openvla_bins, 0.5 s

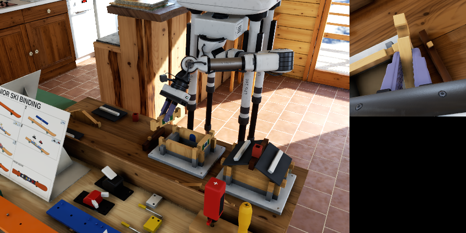R -41 4 1205, -44 90 3, -71 -37 60, 15. Base. Camera 750, 0 -86 -52

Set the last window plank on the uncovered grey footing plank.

145 149 124 128 94 106 1 128 128 128
